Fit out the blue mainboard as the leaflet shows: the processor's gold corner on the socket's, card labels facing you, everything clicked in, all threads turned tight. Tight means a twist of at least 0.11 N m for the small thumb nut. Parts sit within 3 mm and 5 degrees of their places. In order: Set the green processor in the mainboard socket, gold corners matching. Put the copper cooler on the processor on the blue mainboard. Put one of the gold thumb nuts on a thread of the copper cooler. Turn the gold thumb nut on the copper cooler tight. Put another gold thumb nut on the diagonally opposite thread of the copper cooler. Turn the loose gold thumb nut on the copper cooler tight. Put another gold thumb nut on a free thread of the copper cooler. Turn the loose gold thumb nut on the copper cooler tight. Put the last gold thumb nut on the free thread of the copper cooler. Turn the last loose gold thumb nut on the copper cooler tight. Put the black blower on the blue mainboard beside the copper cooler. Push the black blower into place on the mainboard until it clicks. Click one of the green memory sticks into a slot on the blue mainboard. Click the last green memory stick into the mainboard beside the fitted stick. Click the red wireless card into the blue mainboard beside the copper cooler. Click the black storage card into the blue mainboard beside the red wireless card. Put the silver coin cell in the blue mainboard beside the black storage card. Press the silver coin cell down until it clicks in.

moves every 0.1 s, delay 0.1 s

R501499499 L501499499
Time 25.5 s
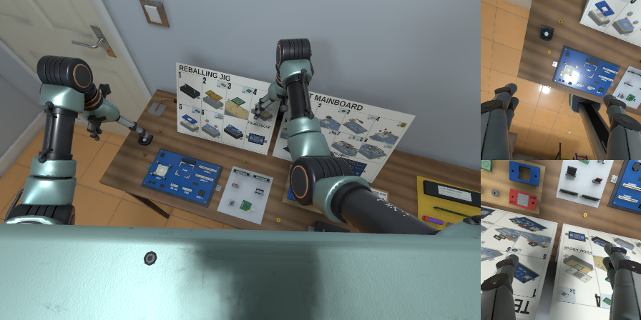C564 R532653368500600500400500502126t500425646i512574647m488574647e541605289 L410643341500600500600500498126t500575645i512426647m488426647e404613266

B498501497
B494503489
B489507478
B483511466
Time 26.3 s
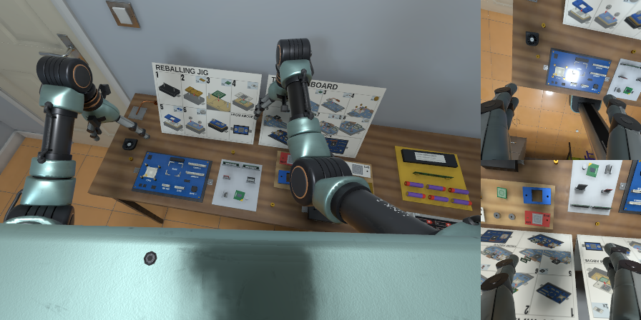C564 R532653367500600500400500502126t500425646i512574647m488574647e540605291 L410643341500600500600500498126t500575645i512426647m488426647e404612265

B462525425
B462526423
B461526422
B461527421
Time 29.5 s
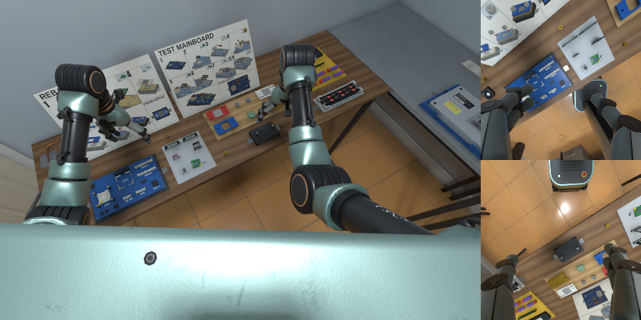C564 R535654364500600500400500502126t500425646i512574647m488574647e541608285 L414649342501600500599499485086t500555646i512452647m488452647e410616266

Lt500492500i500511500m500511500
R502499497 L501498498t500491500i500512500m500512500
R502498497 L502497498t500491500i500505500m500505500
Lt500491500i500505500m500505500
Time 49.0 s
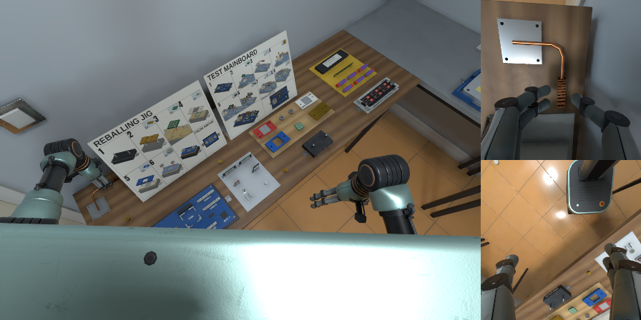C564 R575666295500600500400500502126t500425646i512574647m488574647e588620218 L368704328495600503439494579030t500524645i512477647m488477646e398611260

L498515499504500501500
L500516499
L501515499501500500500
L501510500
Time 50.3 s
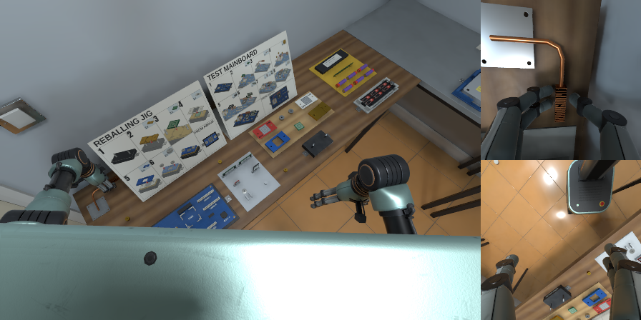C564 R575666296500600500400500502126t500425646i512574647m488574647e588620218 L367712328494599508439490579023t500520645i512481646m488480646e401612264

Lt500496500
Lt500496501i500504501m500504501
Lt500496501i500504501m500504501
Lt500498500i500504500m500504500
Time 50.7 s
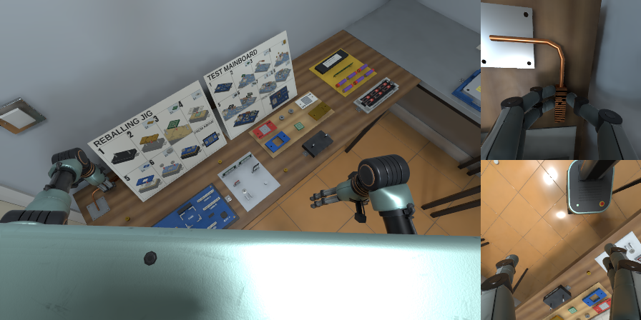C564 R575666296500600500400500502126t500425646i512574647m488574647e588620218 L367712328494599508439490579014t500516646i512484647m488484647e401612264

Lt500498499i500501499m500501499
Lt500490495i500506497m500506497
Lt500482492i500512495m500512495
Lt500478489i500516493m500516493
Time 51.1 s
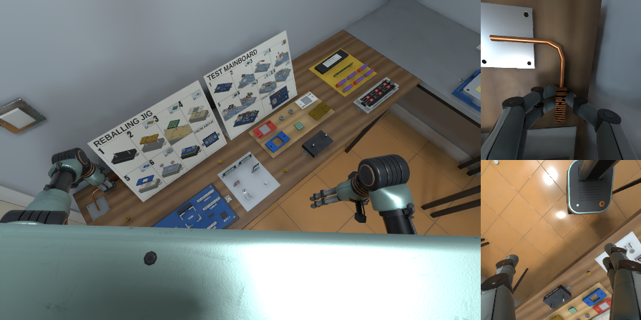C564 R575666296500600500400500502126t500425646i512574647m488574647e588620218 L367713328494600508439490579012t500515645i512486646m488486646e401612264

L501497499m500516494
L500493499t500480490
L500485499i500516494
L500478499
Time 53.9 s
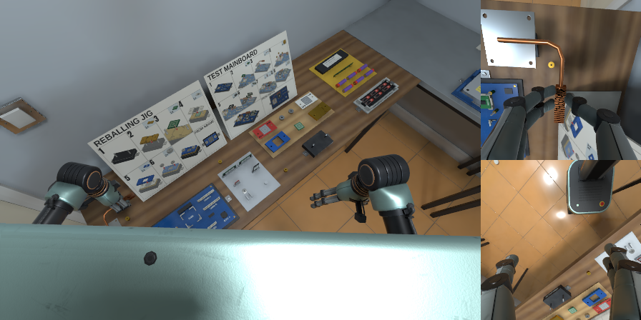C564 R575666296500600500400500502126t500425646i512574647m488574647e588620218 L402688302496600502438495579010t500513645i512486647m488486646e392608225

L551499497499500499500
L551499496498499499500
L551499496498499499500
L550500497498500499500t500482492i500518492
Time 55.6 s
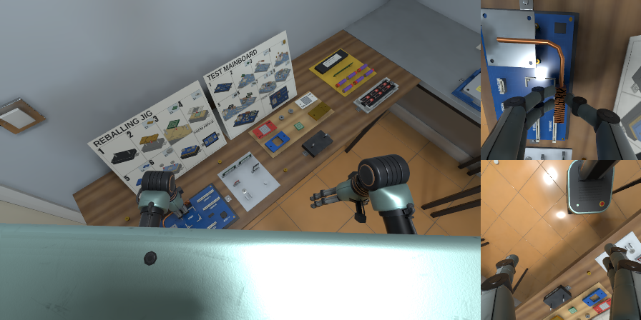C564 R575666296500600500400500502126t500425646i512574647m488574647e587620218 L445699300498600498438501578010t500513645i512486647m488486646e445625223

hold
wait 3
L499499499
Li500518491
hold
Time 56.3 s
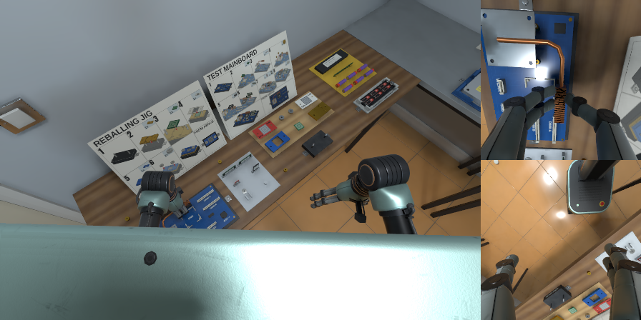C564 R575666296500600500400500502126t500425646i512574647m488574647e587620218 L445700300498600498438501578010t500513645i512486647m488486646e444625223

hold
L499502499499500500500
L499505499499499500500
L499507500
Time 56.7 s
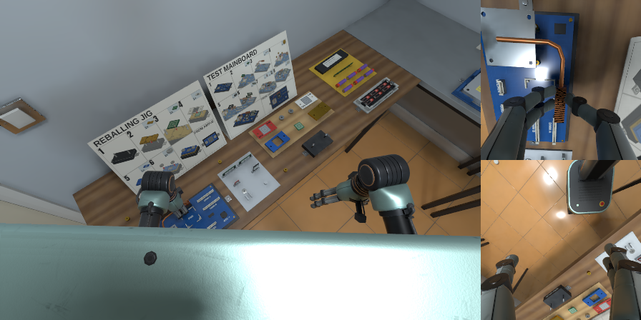C564 R575666296500600500400500502126t500425646i512574647m488574647e587620218 L445700300498600497438501578010t500513645i512486647m488486646e444625224

L500508500500500501500
L500507499
L500505499
L499505499
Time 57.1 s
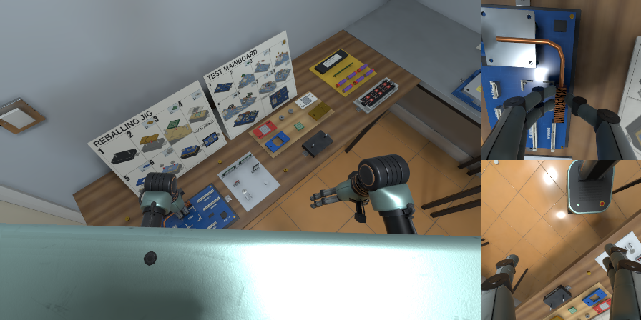C564 R575666296500600500400500502126t500425646i512574647m488574647e587620218 L445704299497600497437501578010t500513645i512486646m488486646e445625224

L499505500
L500505500
L500503499
L500501499
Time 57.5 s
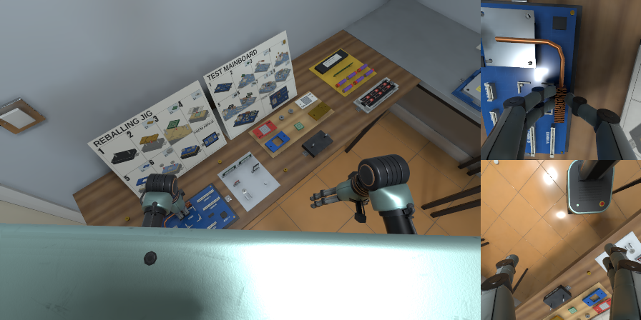C564 R575666296500600500400500502126t500425646i512574647m488574647e587620218 L445706300497600497437501578010t500513645i512486646m488486646e444626225

hold
hold
Lt500483492i500518491m500517492
hold
hold
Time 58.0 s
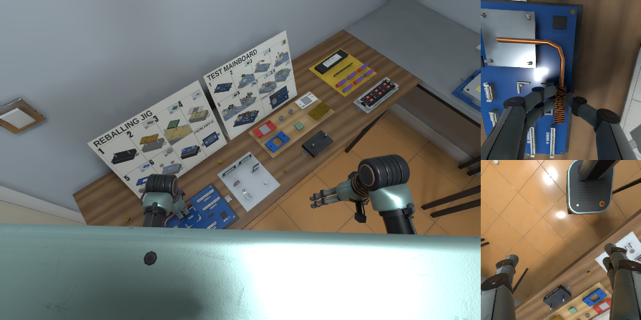C564 R575666296500600500400500502126t500425646i512574647m488574647e587620218 L445706300497600497437501578010t500513645i512486646m488486646e444626225

Lt500491497i500509496m500508497
Lt500499500i500500501m500500501
Lt500501500i500498500m500498500
Lt500503500i500498500m500498500
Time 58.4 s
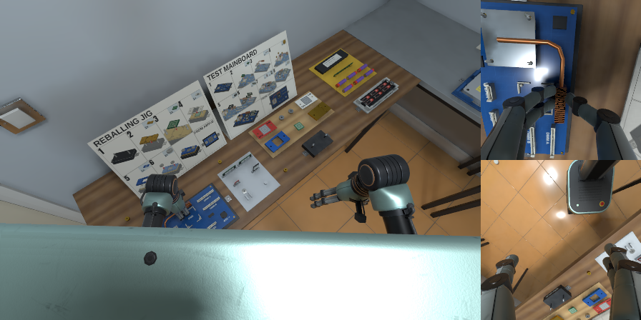C564 R575666296500600500400500502126t500425646i512574647m488574647e587620218 L445706300497600497437501578012t500514645i512485647m488485647e444626225

Lt500503499i500497499m500497499
Lt500504500i500496500m500496500
Lt500503500i500497500m500497500
hold
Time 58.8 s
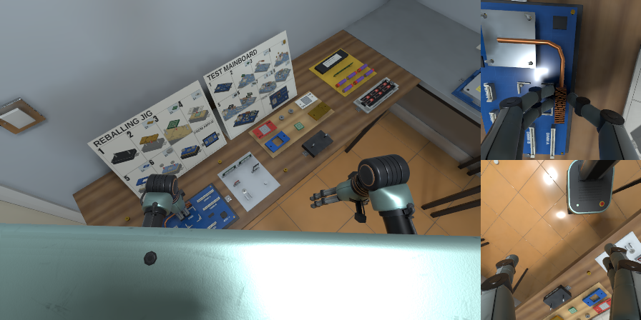C564 R575666296500600500400500502126t500425646i512574647m488574647e587620218 L445707300497600497437501578020t500519645i512482647m488482646e444626225

Lt500502500i500499500
L499498500
L499492500
L500483499
L500478498
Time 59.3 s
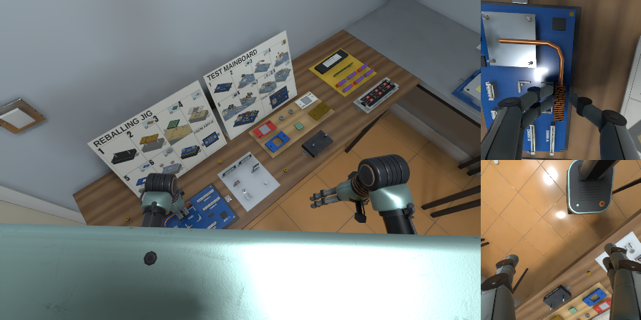C564 R575666296500600500400500502126t500425646i512574647m488574647e587620218 L445704300497600497437501578023t500521645i512480647m488481646e444626225

L500478499
L500484499
hold
L499498499m500499500
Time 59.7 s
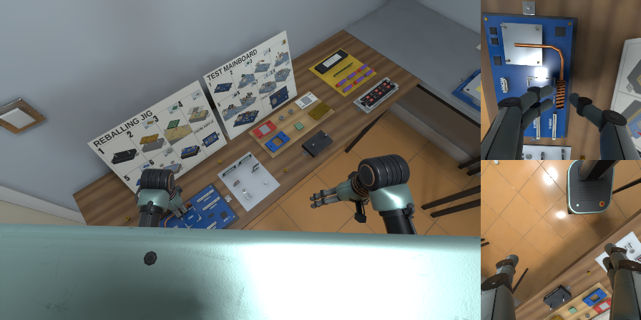C564 R575666296500600500400500502126t500425646i512574647m488574647e587620218 L445696300497600497437501578023t500521645i512480647m488481646e445625223

hold
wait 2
R499500501t500508500i500492500m500492500
R497502503t500512500i500488500m500488500
R495505507500499500500t500511500i500489500m500489500
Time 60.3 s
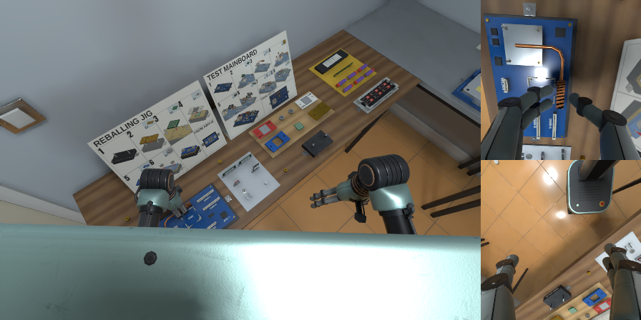C564 R575666296500600500400500502126t500427646i512572647m488572647e587620219 L445696300497600497437501578024t500521645i512480647m488480646e445625223

R493507510500498500500t500508499i500490499m500490499
R491509513500498500500t500507500i500489500m500489500
R490511515t500506500i500489500m500489500
R490511516500498500500t500506500i500488500m500488500
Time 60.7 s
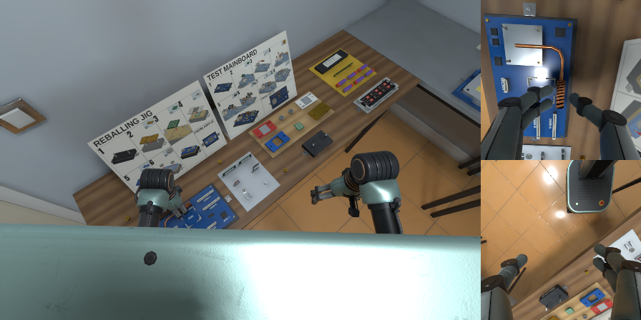C564 R572670300500600499400500500099t500440646i512556647m488556647e579623222 L445696300497600497437501578024t500521645i512480647m488480646e445625223

R490511516t500507500i500489500m500489500
R490511516501498500500t500508500i500489500m500489500
R490511516501498500500t500508500i500488500m500488500
R490511516501498500500t500509500i500488500m500488500
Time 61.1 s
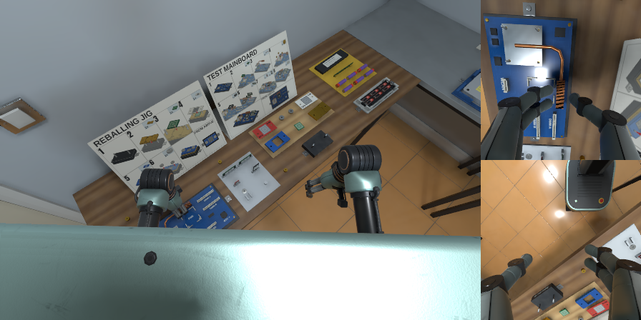C564 R568675307500600499400500498077t500448646i512543647m488543647e570626229 L445696300497600497437501578024t500521645i512480647m488480646e445625223

R491511515500498500500t500509500i500488500m500488500
R491511516500498499500t500509500i500488500m500488500
R490511516501498500500t500511500i500487500m500487500
R490511516501498500500t500512500i500494500m500494500
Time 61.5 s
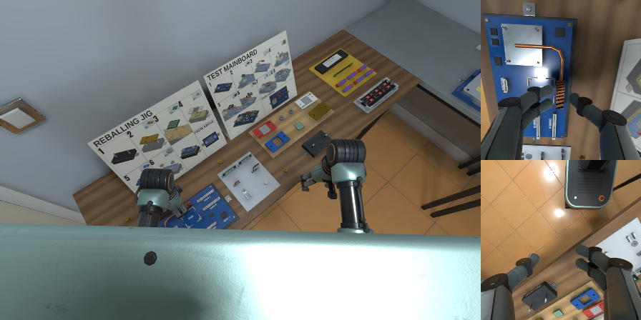C564 R564680315500600499400500495052t500459646i512528647m488528647e563627236 L445696300497600497437501578024t500521645i512480647m488480646e445625223

R491511515t500512500i500494500m500494500
R490511515500498500500t500513500
R491510515500498500500t500502499i500496499m500496499
R490510516501498500500t500505498i500495498m500495498
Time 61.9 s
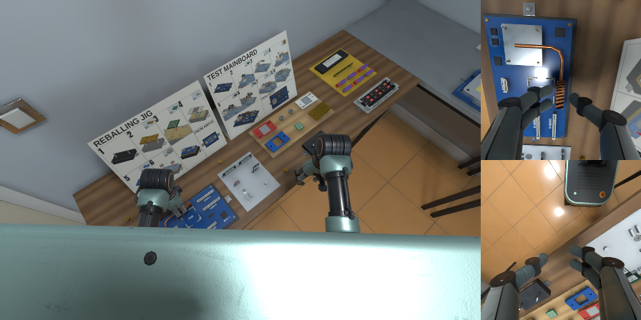C564 R560685322500600500400500492029t500474646i512520647m488520647e558627243 L445696299497600497437501578024t500521645i512480647m488480646e445625223

R490511515501498500500t500502500i500499500m500499500
R491511516500498500500t500507499i500498499m500498499
R491511516500498500500t500508498i500496499m500496499
R491511515t500501501i500502501m500502501
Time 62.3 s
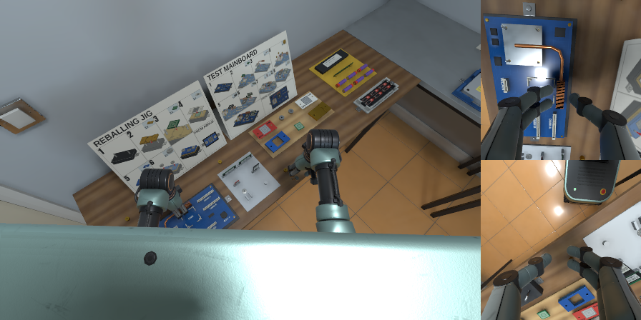C564 R556690329500600500401500489022t500478645i512517646m488517646e555626250 L445696299497600497437501578024t500521645i512480647m488480646e445625223

R491511514501498500500t500499501i500503501m500503501
R492510513
R493509511500499500500
R494508509500499500500
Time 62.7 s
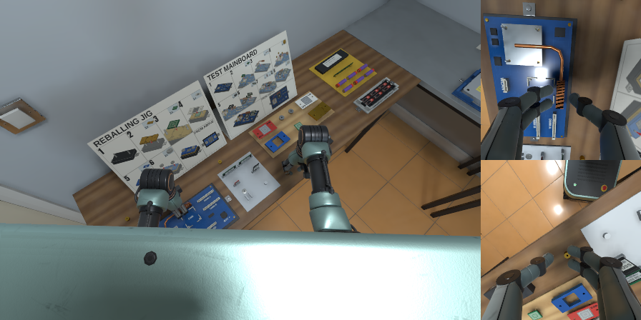C564 R552696336500600500401500486021t500481645i512518646m488518646e553624257 L445696299497600497437501578024t500521645i512480647m488480646e445625223

R495508507
R496508507501499500500
R496508507501498500500
R496507507
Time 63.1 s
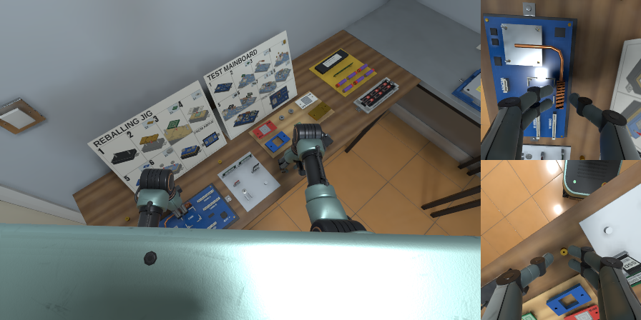C564 R550700339500600500401500485021t500480645i512519647m488519647e552623262 L445696299497600497437501578024t500521645i512480647m488480646e445625223

R496507505
R497504504
R499502502
hold
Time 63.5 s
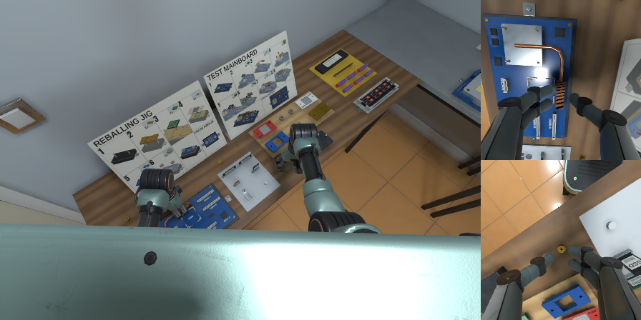C564 R548703342500600500401500484021t500480645i512519647m488519647e551622266 L445696299497600497437501578024t500521645i512480647m488480646e445625223

hold
R500499499
hold
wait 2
R500503500500499500500
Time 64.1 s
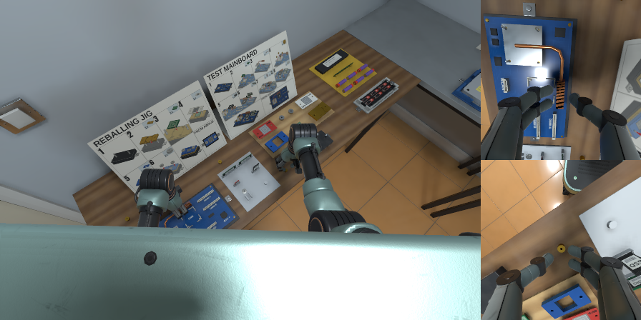C564 R548703342500600500401500484021t500480645i512519647m488519647e552621266 L445696299497600497437501578024t500521645i512480647m488480646e445625223

R500508500
R501513499
R501516499
R500515499
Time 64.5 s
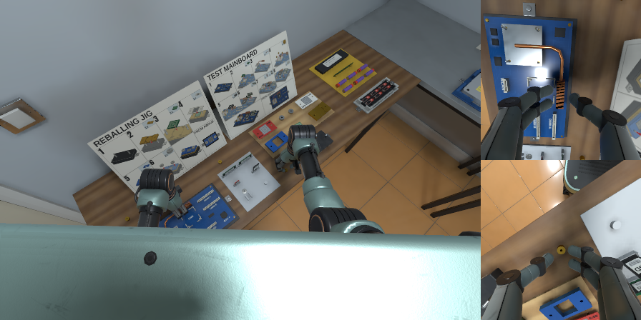C564 R548707343500600500402500483021t500480645i512519647m488519647e552621268 L445696299497600497437501578024t500521645i512480647m488480646e445625223

R500512499500500500500
R500508499
R500504499
hold
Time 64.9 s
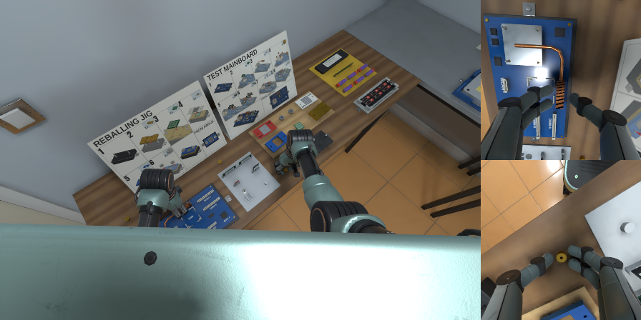C564 R548713342500600500402500483021t500480645i512519647m488519647e553619271 L445696299497600497437501578024t500521645i512480647m488480646e445625222

R501500499
Rt500504500i500496500m500496500
hold
Rt500504500i500495500m500495500
Rt500504500i500495500m500495500
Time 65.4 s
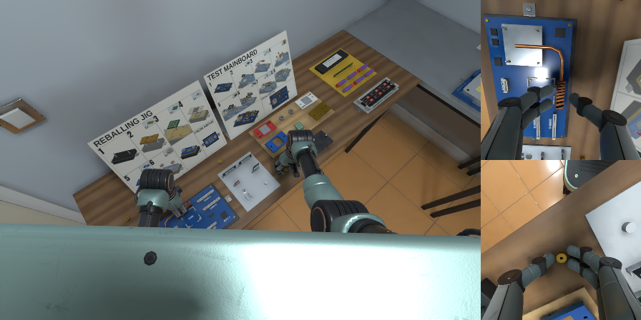C564 R548713343500600500402500483016t500483645i512516646m488516646e553619271 L445697299497600497437501578024t500521645i512480647m488480646e445625223

Rt500504500i500495500m500495500
Rt500504500i500495500m500495500
Rt500505500i500495500m500495500
Rt500501500i500499500m500499500
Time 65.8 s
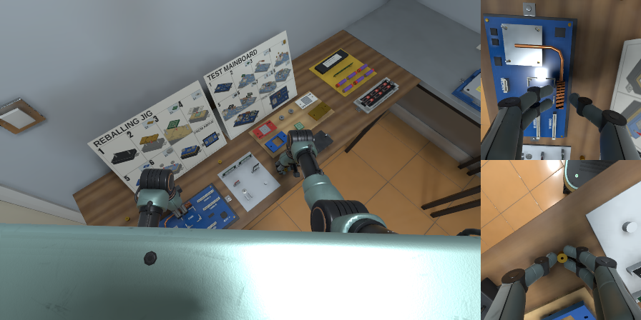C564 R548713343500600500402500483008t500486646i512512647m488511647e553619271 L445696299497600497437501578024t500521645i512480647m488480646e445625223

Rt500505497i500497498m500497498
Rt500508496i500495497m500494497
Rt500510496i500494497
R500496499i500494498m500494498
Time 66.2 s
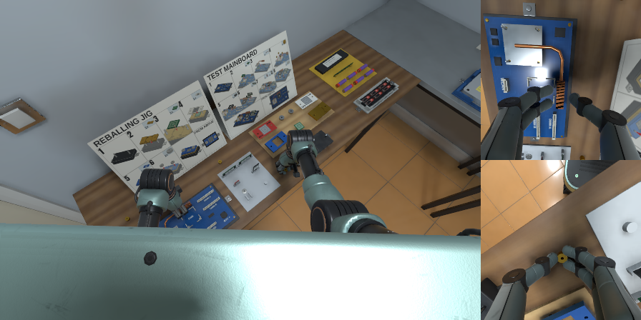C564 R548713343500600500401500483005t500488645i512510646m488510646e553619271 L445697299497600497437501578024t500521645i512480647m488480646e445625223

R500492499t500508497
R500481499i500493498
R500472499i500493497m500493497
R500466499
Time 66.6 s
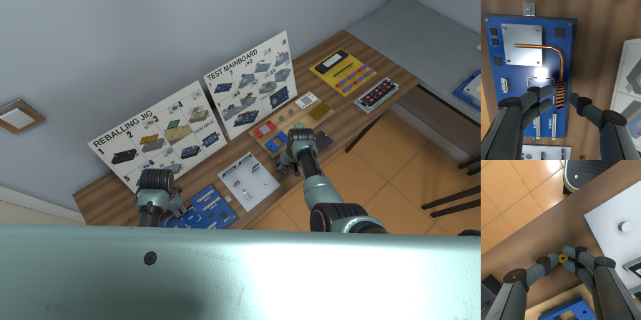C564 R548709343500600500402500483004t500489645i512511646m488510646e552620269 L445696299497600497437501578024t500521645i512480647m488480646e445625222

R500465499
R499471499
R499479499
R500488499
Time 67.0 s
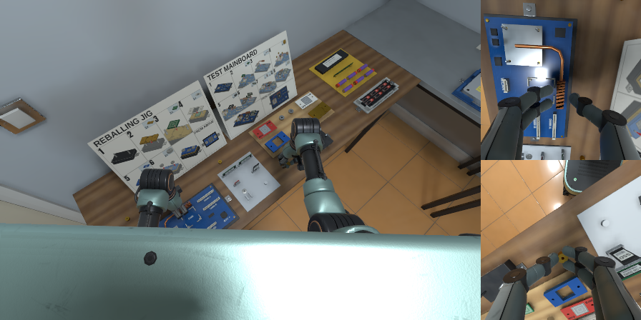C564 R548696343500600500402500483004t500489645i512510646m488510646e551622264 L445696299497600497437501578024t500521645i512480647m488480646e445625223

hold
R500499499
hold
hold
hold
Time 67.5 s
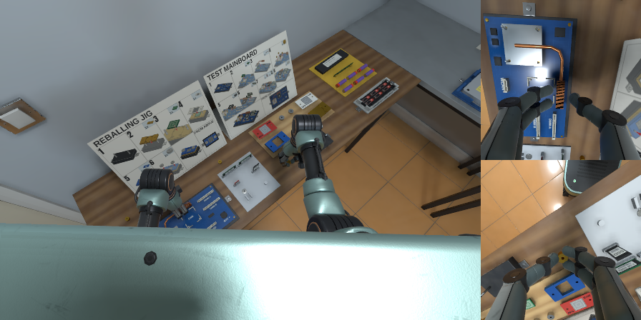C564 R548693343500600500402500483004t500489645i512510646m488510646e550622264 L445696299497600497437501578024t500521645i512480647m488480646e445625223

B496498504
B485493515
B471486529
B460481541
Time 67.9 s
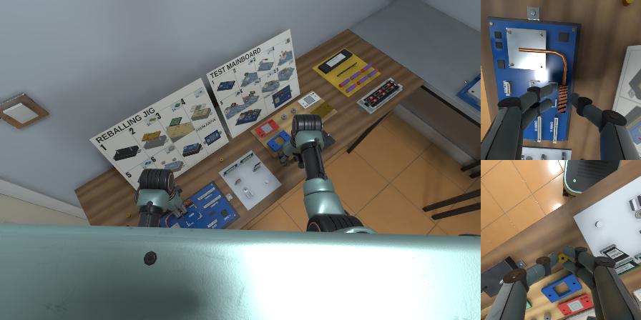C564 R549693341500600499402500483004t500489645i512510646m488510646e551622262 L445697298498600496437502578024t500521645i512480647m488480646e445625222

B455478546
B456479544
B464482537
B479490522
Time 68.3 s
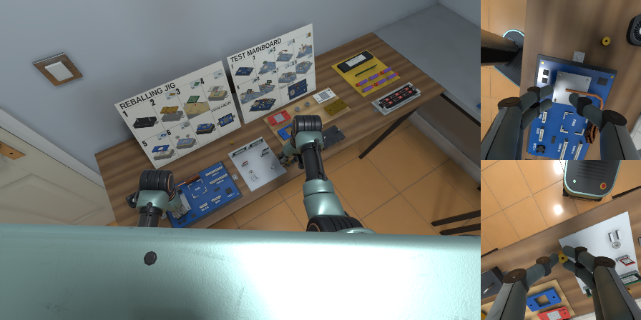C564 R548692344500600501402500483004t500489645i512510646m488510646e550622267 L445696300498600497437501578024t500521645i512480647m488480646e444625227

R500503508 B493497510
B500502509
R497501505499500500500 B500504517
B496506529
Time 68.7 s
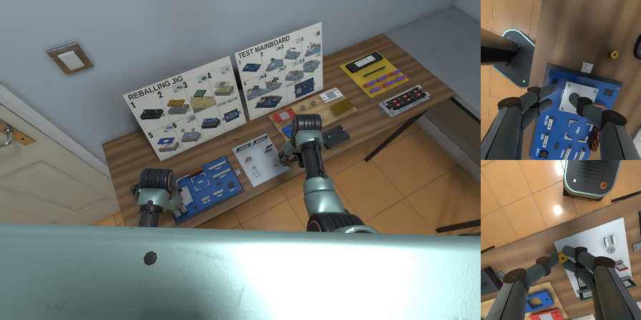C564 R548693343500600500402500483004t500489645i512510646m488510646e550622263 L444696299497600497437501578024t500521645i512480647m488480646e444625223

B494508540
B492510550
B491511558
B490512565
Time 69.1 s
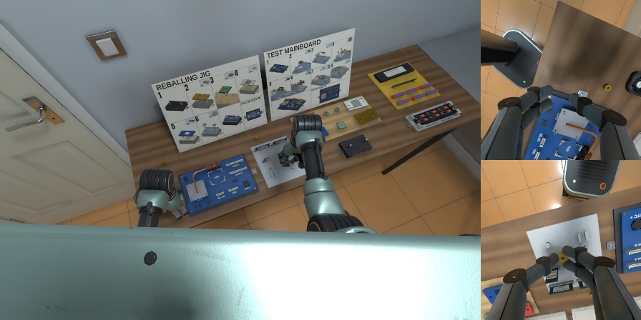C564 R548693343500600500402500483004t500489645i512510646m488510646e552622264 L445696299497600497437501578024t500521645i512480647m488480646e445625225

B490513570
L500500501 B489514574
B489515577
B488515582
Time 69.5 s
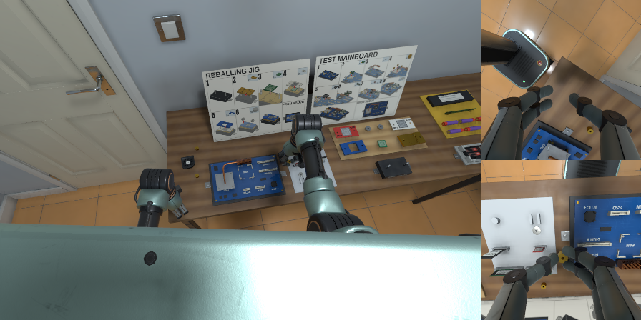C564 R548693342500600499402500483004t500489645i512510646m488510646e553622262 L445697299497600496437501578024t500521645i512480647m488480646e446625224

B488515579
B488515577
B489514574
B490513569
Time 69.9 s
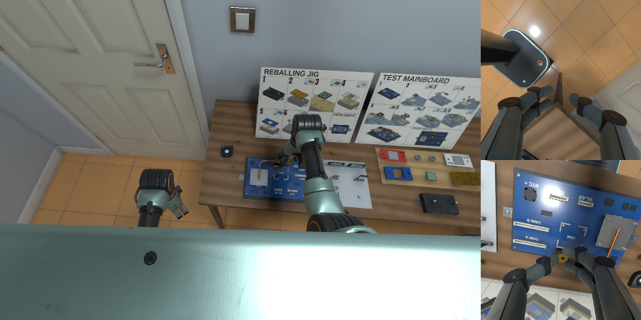C564 R548693343500600500402500483004t500489645i512510646m488510646e553622264 L445697299498600497437501578024t500521645i512480647m488480646e446625225

B491512565
B492510556
B493509548
B495508538
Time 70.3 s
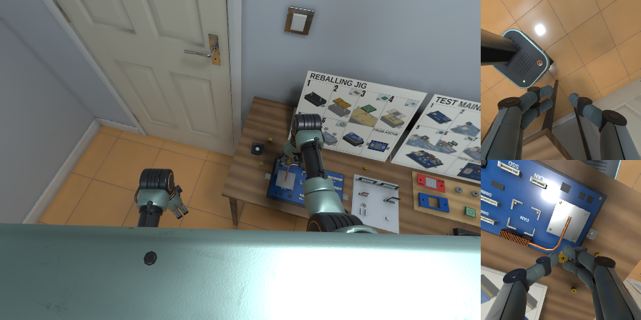C564 R548693343500600499402500483004t500489645i512510646m488510646e552622264 L445697299498600497437501578024t500521645i512480647m488480646e446625224

B496506528
B498503517
B501501509
B510498513
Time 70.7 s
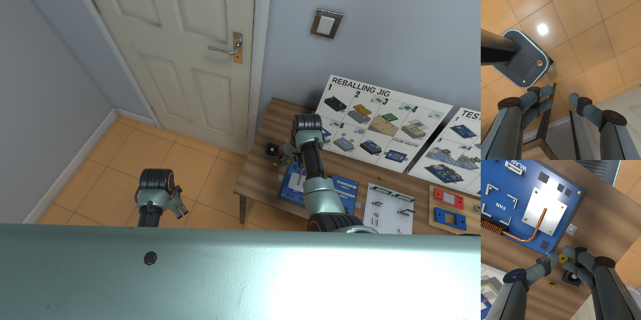C564 R549693343500600500402500483004t500489645i512510646m488510646e551622265 L445697300498600497437501578024t500521645i512480647m488480646e446625223

B525495529
B538493545
B544493552
B541494547
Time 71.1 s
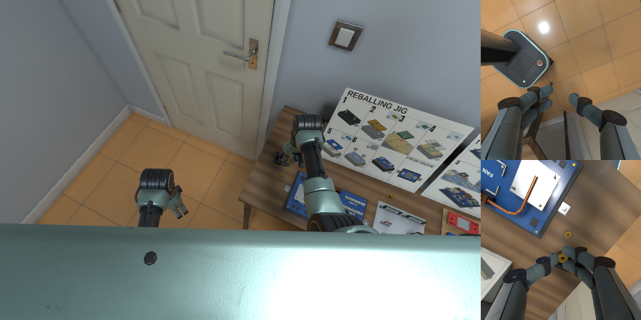C564 R548692344500600500402500483004t500489645i512510646m488510646e551622264 L445696301497600497437501578024t500521645i512480647m488480646e444625224

B531496535
B515498518
hold
hold
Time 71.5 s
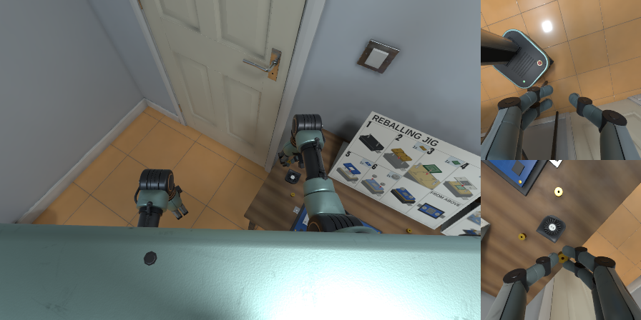C565 R548693340500600499402500483004t500489645i512510646m488510646e550622260 L445697297497600496437502578024t500521645i512480647m488480646e445625218

hold
hold
hold
hold
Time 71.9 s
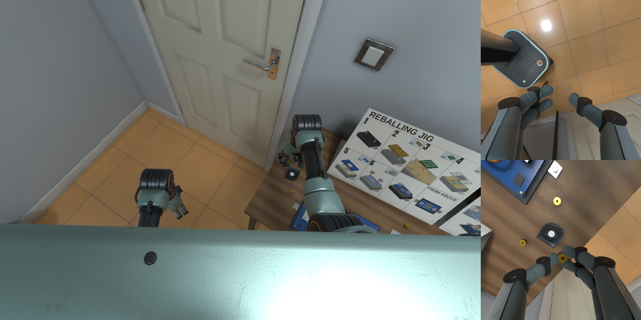C564 R548693344500600500402500483004t500489645i512510646m488510646e551622266 L445696300497600497437501578024t500521645i512480647m488480646e445625224

hold
R500497496
hold
hold
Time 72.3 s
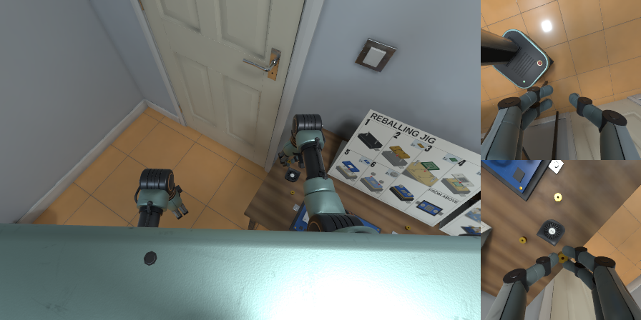C564 R548693342500600500402500483004t500489645i512510646m488510646e551622264 L445697299497600497437501578024t500521645i512480647m488480646e445625222

R501500496500497500500
R503500490500493500500
R506501476500486500500
R509501463500479500500
